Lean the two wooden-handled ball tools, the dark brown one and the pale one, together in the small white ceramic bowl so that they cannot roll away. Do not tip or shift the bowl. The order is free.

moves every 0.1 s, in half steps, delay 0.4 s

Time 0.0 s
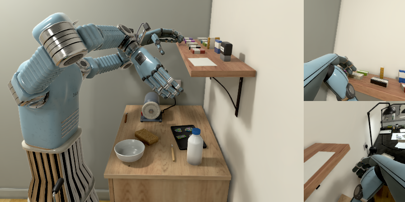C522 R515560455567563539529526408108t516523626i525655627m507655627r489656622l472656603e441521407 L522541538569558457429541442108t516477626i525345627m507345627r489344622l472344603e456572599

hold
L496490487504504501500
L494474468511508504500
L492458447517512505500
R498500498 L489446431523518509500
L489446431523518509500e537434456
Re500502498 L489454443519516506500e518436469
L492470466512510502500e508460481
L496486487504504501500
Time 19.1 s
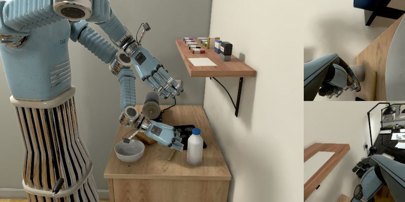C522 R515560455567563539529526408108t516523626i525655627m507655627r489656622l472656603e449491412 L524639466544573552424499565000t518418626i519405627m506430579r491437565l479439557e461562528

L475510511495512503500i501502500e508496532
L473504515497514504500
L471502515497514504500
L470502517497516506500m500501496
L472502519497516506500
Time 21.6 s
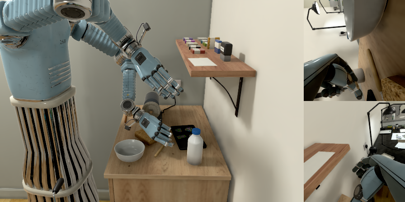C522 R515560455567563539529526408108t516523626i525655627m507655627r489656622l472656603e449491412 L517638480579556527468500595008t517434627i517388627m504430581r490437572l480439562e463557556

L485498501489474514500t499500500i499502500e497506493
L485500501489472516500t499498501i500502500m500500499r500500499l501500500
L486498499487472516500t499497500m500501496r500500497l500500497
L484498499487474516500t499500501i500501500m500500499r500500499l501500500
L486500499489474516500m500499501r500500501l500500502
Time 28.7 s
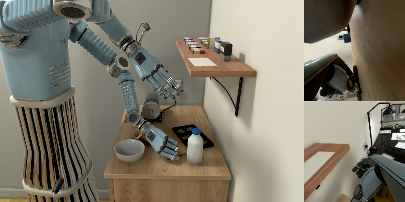C522 R515560455567563539529526408108t516523626i525655627m507655627r489656622l472656603e450491412 L524648468582554521474501597000t517425627i517400626m507431580r491438567l480439558e456569543

L496456501i501505499m500501496l500499497e521472529
L496454501t499497500m500501496r500499498e519472526
L500468500t499500501i500502501m500500507r500499511l501500510
Lt499498501l502501511
L500500500m500501507
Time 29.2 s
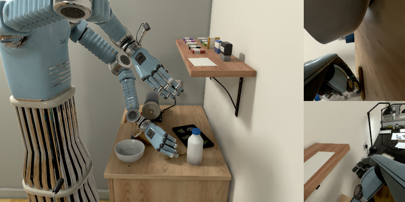C522 R515560455567563539529526408108t516523626i525655627m507655627r489656622l472656603e449491412 L523644468581554521475501597000t517422625i518404626m507431575r491438561l479439553e459566546

Lt499499500r500499503
Lt499497499
Lt499495498
Lt498494498i500502499m500502501r500500499l500500499
L502502500t498499500i500498500m500502502
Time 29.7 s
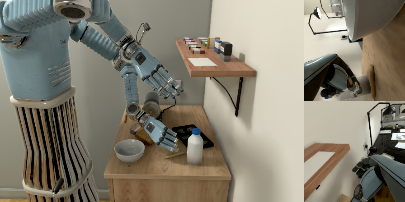C522 R515560455567563539529526408108t516523626i525655627m507655627r489656622l472656603e449491412 L523638468581555521475501597000t518424627i518406627m506429578r491438571l479440562e461562549

L502506502500500498500t498504501i499490500m500502503
L503510505t498507501i499486500r500500501l501500501
L505514505503500496500t498507500i499488500m499502503l501500501
L505514505m500501501
L503514505503498496500m500501501
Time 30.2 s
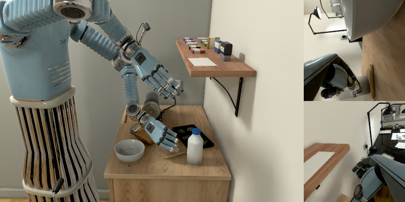C522 R515560455567563539529526408108t516523626i525655627m507655627r489656622l472656603e449491412 L523638468581555521475501597000t518422627i518406627m506429578r491437571l479439562e461562549

L503514505m500501501
L505514505501500496500i499500500
L504516503500500498500
L500520500m501501501
L498520500
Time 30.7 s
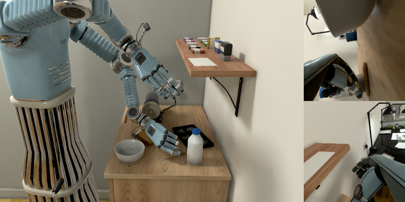C522 R515560455567563539529526408108t516523626i525655627m507655627r489656622l472656603e449491412 L524642469583552522474500597004t517432628i517391627m506430580r491437572l480440563e460565548

L498516500t499496500i499504500
L500512500t499494499
L500510500i500505500
Li501505500
Li501505500
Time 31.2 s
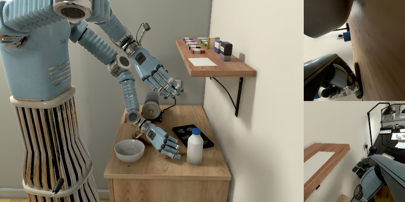C522 R515560455567563539529526408108t516523626i525655627m507655627r489656622l472656603e449491412 L525647470583551522474500596004t517432628i517391627m506431581r491437572l480440563e457568544

Li500505500
Lt499494499i500505500
Lt499493499i501505500
Lt499495499i501505500
L500504500t499506501i500502499
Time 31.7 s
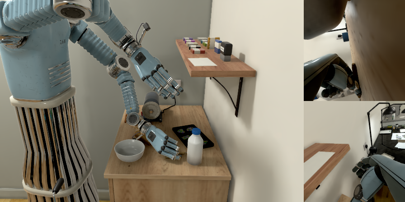C522 R515560455567563539529526408108t516523626i525655627m507655627r489656622l472656603e449491412 L525648470583550522474500597000t517426627i517395628m506433581r491437572l480440563e456569543

Lt499503500i500505498m501500498r500500498l500500498
Lt499500500i501509498m501501496r500501496l501500496
Lt499497499i501510498m501501496
Lt499496499i501508498m501501496r499500496l501500496
Lt500495496i501508498m501501496r499500496l501500497
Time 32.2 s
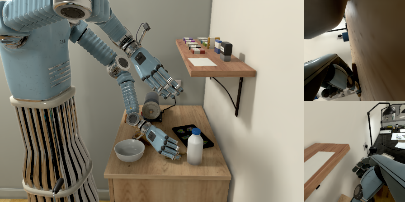C522 R515560455567563539529526408108t516523626i525655627m507655627r489656622l472656603e449491412 L525648470583550522474500597000t517424627i517397628m506432581r491437572l480440563e456569543

Lt500497497i501506499r500500496l501500497
L498506502t499499497i500504499m501501496r500500496l500500497
Lt499501499i500503500m501501496r500500496l500500497
Li500501500m501501496r499500496l500500497
Lt499501500m501501496r499499498l500499497
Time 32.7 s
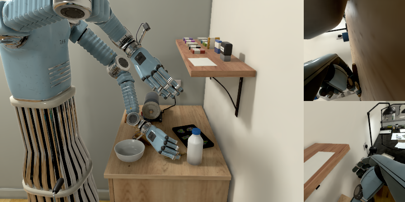C522 R515560455567563539529526408108t516523626i525655627m507655627r489656622l472656603e449491412 L525648470583550523474500597000t518424626i517400627m506434580r491438566l480439557e456569543

Lm501501496r499498499l501499499
Lt499499500i500503500m501500497r500498501l501499501
Lr500499502l501500502
L497504504m501499497
L497502504
L498500502
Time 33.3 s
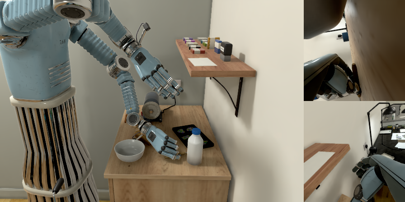C522 R515560455567563539529526408108t516523626i525655627m507655627r489656622l472656603e449491412 L525648470584550523474500597000t518425625i517400627m506436579r490438561l479438553e456569543

L500496502
L500488502
L500478500m501499497l501500501
L500468500r500499501
L500464500t498499500i500503499e518476520
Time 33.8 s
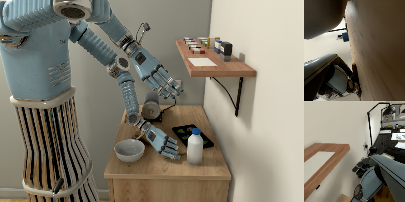C522 R515560455567563539529526408108t516523626i525655627m507655627r489656622l472656603e449491412 L525648470583550522474500597000t518425625i517400627m506435578r491437563l479438555e456569543

L500464500t498497501i501505500m500497505r500500509l501501507e519474516
L500472500t498496501l501501507
L500484500t498495500
Lt498497499
L500498500
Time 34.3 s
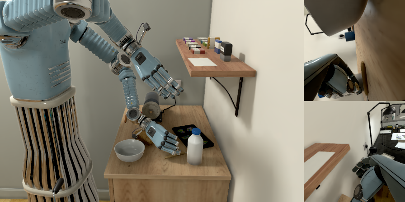C522 R515560455567563539529526408108t516523626i525655627m507655627r489656622l472656603e449492412 L525642470583551523474500596000t518425625i517402627m507434576r491437563l479438556e459565547

Lt498496499
Lt498495498i500502499m501502499r499500497l501500498
Lm500502497r500501496l501500496
Lm500502497
Lt498496499i501501500m499502498r500500498
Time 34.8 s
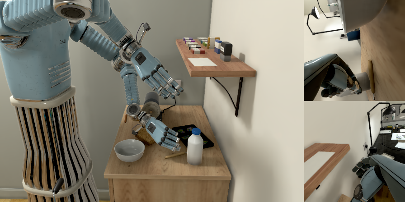C522 R515560455567563539529526408108t516523626i525655627m507655627r489656622l472656603e449491412 L525638470583551522474500597000t518423627i518405627m507429579r491437572l479439563e461563549

L500504500t498501501i500496501m499503500r499500500l501500501
L500510500500500502500t498503500i499490501m499503503r499500502l500500502
L498514500t498507500i499487500m499502504r500500503
L498518502500500502500t499506500m499501502l500500502
L498520502t499504500i500496500m499500501r500499502l501500502
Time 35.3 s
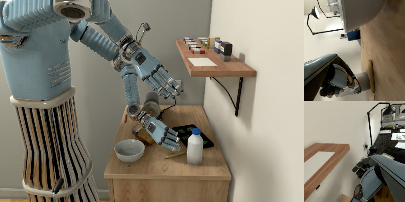C522 R515560455567563539529526408108t516523626i525655627m507655627r489656622l472656603e449491412 L525638470583551522474500597000t518421626i519406627m506429578r491438568l480439559e461563549

L500518500500500502500m500501501
L500520500
L498522500
L498520500t500500499
L500516500t500492500i499503500m501500500
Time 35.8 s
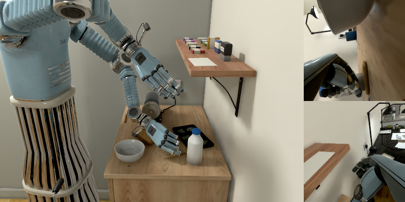C522 R515560455567563539529526408108t516523626i525655627m507655627r489656622l472656603e449491412 L525642470582552522474500596000t517428627i518393627m505431580r491438571l479439562e459565548

L500510500t500491500i498503500m502500500
L500506500
Lt500499499i500504500
Lt500491497i500505500
hold
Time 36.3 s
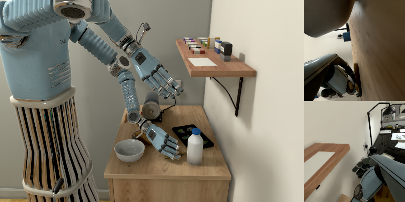C522 R515560455567563539529526408108t516523626i525655627m507655627r489656622l472656603e449491412 L525648470582553522474500596000t516428627i518393628m505432581r491437572l479439563e457568544

Lt499501500i500505500
L498502500t499507501i500502499
Lt499503501i501506499m501502498r500500498l501500498
Lt499498499i501509497m501501496r500501496l501500496
Lt499495497i501510498m501501496
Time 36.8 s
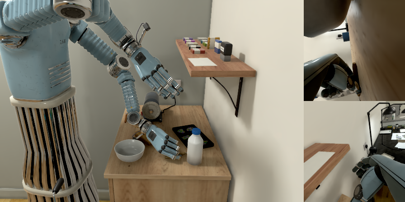C522 R515560455567563539529526408108t516523626i525655627m507655627r489656622l472656603e449491412 L525648470582552522474500596000t517422627i517396628m506430581r491437572l479439563e456569544

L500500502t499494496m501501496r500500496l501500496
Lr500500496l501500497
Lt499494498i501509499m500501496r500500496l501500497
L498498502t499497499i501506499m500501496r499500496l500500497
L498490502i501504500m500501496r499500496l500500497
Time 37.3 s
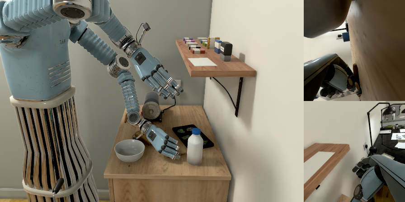C522 R515560455567563539529526408108t516523626i525655627m507655627r489656622l472656603e449491412 L525648470582552522474500596000t518425627i517401626m507432581r491438569l479439559e456569544

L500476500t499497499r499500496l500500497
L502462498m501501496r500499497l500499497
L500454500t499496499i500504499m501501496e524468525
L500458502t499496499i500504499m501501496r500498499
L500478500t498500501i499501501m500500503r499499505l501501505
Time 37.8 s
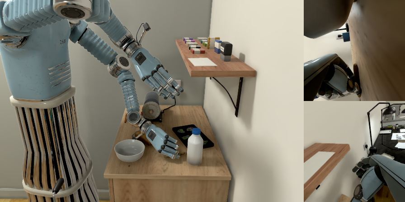C522 R515560455567563539529526408108t516523626i525655627m507655627r489656622l472656603e449491412 L525647470582553522474500596000t518425626i518402627m507432579r491438563l479439554e457568545

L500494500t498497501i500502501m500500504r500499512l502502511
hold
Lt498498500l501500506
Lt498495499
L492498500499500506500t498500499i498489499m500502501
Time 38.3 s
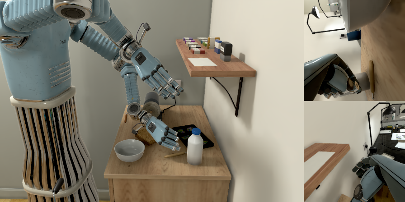C522 R515560455567563539529526408108t516523626i525655627m507655627r489656622l472656603e449492412 L525638470582553522474500596000t518423626i518405627m507431578r491437561l478438553e461562550

L478494500495500517500t498511501i499477500
L467492500491498527500t498524502i499468500
L463490501490498529500t499533502i500467500
L467492502493498525500t499534501i500468500
L482496500497500514500t500531498i500472499
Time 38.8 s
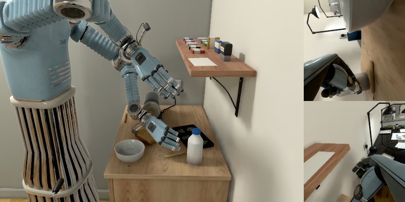C522 R515560455567563539529526408108t516523626i525655627m507655627r489656622l472656603e449492412 L524638470581554522474500596000t518422627i518403628m507430580r491437572l479439563e462562551

L494498499499500504500t500521498
Lt500513497
L500500500t500507498
hold
hold
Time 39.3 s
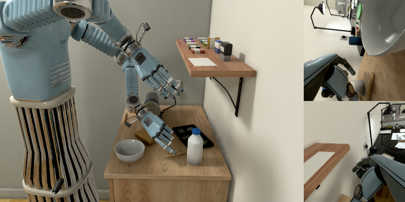C522 R515560455567563539529526408108t516523626i525655627m507655627r489656622l472656603e449492412 L516637470567571519472500596056t516465629i517353628m507431581r491437572l479439563e464557556

hold
Lt500499500
Lm500499503
Li503500500m499492517
Li507500500m498469540
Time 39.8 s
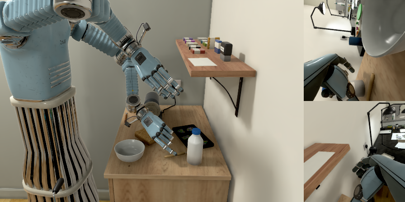C522 R515560455567563539529526408108t516523626i525655627m507655627r489656622l472656603e449492412 L516637470567572519472501596074t516478626i517345627m507431581r491437572l479439563e464557556

Li508500500m499436543
Lm501431527
hold
Lm502471498
hold
hold
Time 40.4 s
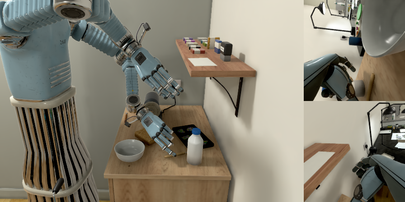C522 R515560455567563539529526408108t516523626i525655627m507655627r489656622l472656603e449492412 L516637470567571519472501596087t516477626i523345627m505402621r491437572l479439563e464557556

hold
Li500501500m500501500
L500500500500500502500t500492501i500512500m500512500
L500500500499500504500t500488500
L502500500499500506500i500511500m500511500
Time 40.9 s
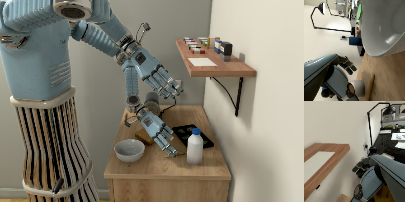C522 R515560455567563539529526408108t516523626i525655627m507655627r489656622l472656603e449492412 L516637470567571519472501596108t516477627i525345627m507346628r491437572l479439563e464557556

L502500500496500507500t500489500i500512500m500511500
L502500500496500509500t500491501i500512500m500511500
L502500502496498511500i500511500m500511500
L504500501495498513500i500512500m500512500
L504500501495498515500t500495499i501512500m500512500
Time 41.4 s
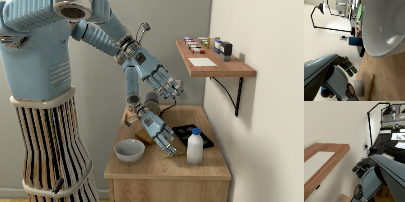C522 R515560455567563539529526408108t516523626i525655627m507655627r489656622l472656603e449492412 L516637470565573519472500596093t516466627i525357627m507357628r491437572l479439563e464556556

L506498501495500517500t500496500i501512500m500512500
L506500501494500519500t500490500i500512500m500512500
L504500501494498519500t500490500i500512500m500512500
L504500501494498519500t500490500i500505500m500511500
L506500499494500521500t500489499i500505500m500505500
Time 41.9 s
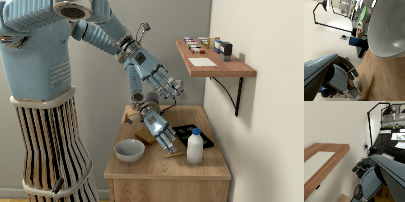C522 R515560455567563539529526408108t516523626i525655627m507655627r489656622l472656603e449492412 L516638470556581516471501596065t516458628i525376627m507375628r491437572l479439563e465554557

L506502501494500521500t500490499i500503500m500503500
L506502501494498521500t500490499
L506502501494498521500t500490501
L508502500494498519500t500491499
L508502500494498519500t500497501i500502500m500502499r499500499l501500499
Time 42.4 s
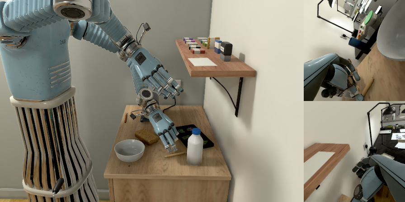C522 R515560455567563539529526408108t516523626i525655627m507655627r489656622l472656603e449492412 L517638470540591511470501595037t516444628i526390628m507392628r491437572l479439563e468550556

L506502501494498519500t500502501i500501500m500500499r499500500l501500500
L506502501495500517500t500499500
L506504501495500515500t500500499m500499500
L508504500495498515500t500496498
L508504500497498514500t500500499
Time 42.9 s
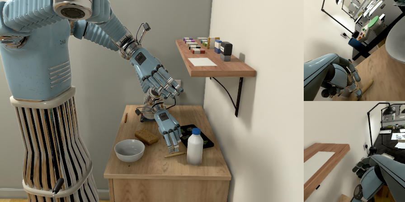C522 R515560455567563539529526408108t516523626i525655627m507655627r489656622l472656603e449492412 L518639470523597507469501595021t516431628i526393628m507393628r491437572l479439563e470547552

L506504499498500512500
L506504501498500510500t500501499
L506504501499498506500
L506504499499498504500
L506506499
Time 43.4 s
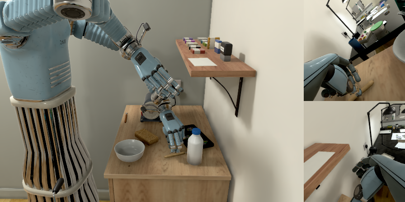C522 R515560455567563539529526408108t516523626i525655627m507655627r489656622l472656603e449492412 L520640470507600502468501595019t517428627i526394628m507393627r490437572l480439563e471546547

L508506500
L506504499
hold
hold
hold
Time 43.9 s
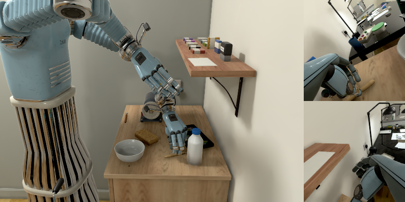C522 R515560455567563539529526408108t516523626i525655627m507655627r489656622l472656603e449492412 L521642470500600500467500594019t517429626i526394628m507393627r490437572l480439563e471547543

L502510502496502499500
L504520503494502499500
L501522504494500497500
L502516502t500495501i500506500m500505500
L500512500498500500500t500494500
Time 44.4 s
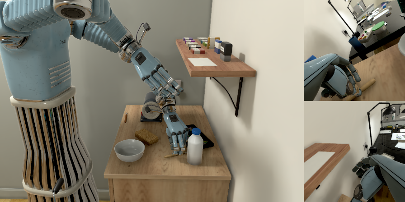C522 R515560455567563539529526408108t516523626i525655627m507655627r489656622l472656603e449492412 L522643469500600500467500594019t517429626i526394628m507393627r490437572l480439563e471548542

L500508500498500500500t500493500i500506500m500505500
Lt500494499i500506499m500505500
L500508500t500497500i500501500m500505500
Lt500505501m500501500
Lt500503500i499503499r500500499l500500499
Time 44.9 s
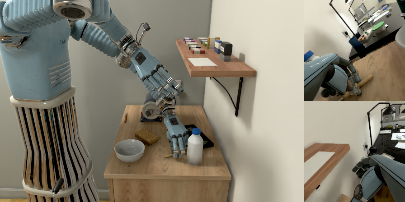C522 R515560455567563539529526408108t516523626i525655627m507655627r489656622l472656603e449492412 L523647470501600496468504595011t517425627i526399628m507397627r490437572l480439563e467555539

Lt500499499i499505499m500502499r500500496l501500496
Lt500495498i499506498m500504498
Li499504499r500500496l502500496
Lt500492496i499507499m499506499r500500496l501500496
L498508500502500498500t500493497r500500496
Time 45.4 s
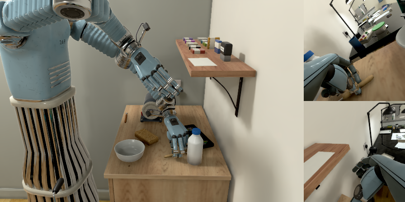C522 R515560455567563539529526408108t516523626i525655627m507655627r489656622l472656603e449492412 L523647470501600496468504595008t517426627i526401627m507400627r490437571l479439563e467555539

L498508498510500500500r500500496l500500497
L498508498520500500500r500500496l500500497
L498508500516500499500
Lr499500496l500500497
hold
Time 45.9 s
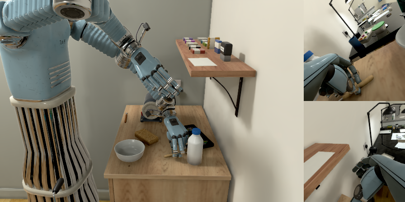C522 R515560455567563539529526408108t516523626i525655627m507655627r489656622l472656603e449492412 L523647470502600497468504595005t516425626i526403627m507402626r491437565l480439557e467555539

Lr499499497l500499498
Lt501494498i499504499m500503499r500499499
L499506506494504501500t500498499i500501500m500501500r500500501l501500500
L498504508490506500500t500501500i500499500m500499500l500501501
L498504508492504498500t500503500i500497500m500497500
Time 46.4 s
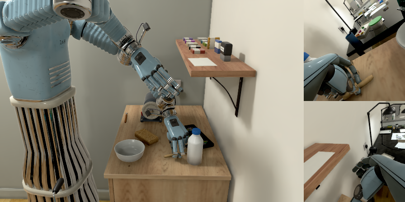C522 R515560455567563539529526408108t516523626i525655627m507655627r489656622l472656603e449492412 L523647469502600506468495595005t516425626i526404627m506403626r490438560l478439552e470550536

Lt500503501i500496500m500496500
Ll501500500
Lt500503502
Lt500494500i499506500m500504501r500499511l502500510
Lt500493500
